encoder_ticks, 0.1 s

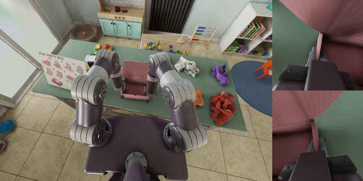R joints -21 57 25 105 22 -41 3, 461 -92 26, 56 -4 -83, -6 -100 2, 13. L joints -9 45 42 93 8 -32 -3, 481 137 34, 53 -1 -85, -7 -100 -3, 14. Torso joints 767. Base. Head 3 62. Camera 4 4 844, 47 2 -88, 5 -100 0
1809,2699,2334,3241,2295,1585,2084,13,1941,2565,2524,3104,2144,1685,2010,14,767,0,0,2048,2081,2753

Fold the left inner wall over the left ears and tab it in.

1798,2710,2335,3231,2310,1569,2076,9,1930,2575,2533,3099,2171,1650,1992,13,767,0,0,2048,2081,2753
